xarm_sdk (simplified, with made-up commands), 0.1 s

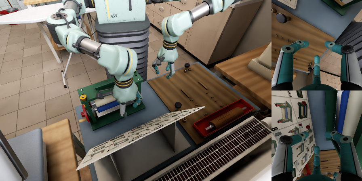R 608 -26 892, -1 0 -100, -95 31 1, 51, tips 0 -34 147, 29 17 146, -29 17 146. L 414 188 888, 0 -1 -100, -22 -97 1, 52, tips 0 34 147, 29 -17 147, -30 -17 147. Base. Camera 938 -23 1369, -66 7 -75, 13 99 -2
right.set_servo_cartesian([608.4, -26.1, 891.5, 179.2, -0.3, -108.1])
right.set_gripper_position(308)
right.move_thumb(0.0, -33.8, 146.6)
right.move_index(29.2, 16.7, 146.3)
right.move_middle(-29.1, 17.1, 146.3)
left.set_servo_cartesian([413.6, 188.2, 888.1, 179.5, 0.0, -12.9])
left.set_gripper_position(309)
left.move_thumb(0.0, 33.5, 146.6)
left.move_index(29.3, -16.7, 146.8)
left.move_middle(-29.8, -16.5, 146.9)
base.move(0.0, 0.0, 0.0)

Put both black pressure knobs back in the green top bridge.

right.set_servo_cartesian([607.9, -26.2, 891.1, 179.4, -0.2, -108.1])
right.move_thumb(0.0, -34.0, 146.6)
right.move_index(29.2, 16.8, 146.3)
right.move_middle(-28.8, 16.5, 146.3)
left.set_servo_cartesian([406.7, 236.6, 853.6, 179.9, 0.3, 20.1])
left.move_thumb(0.0, 33.4, 145.8)
left.move_index(29.5, -16.7, 146.8)
left.move_middle(-29.8, -16.6, 146.9)
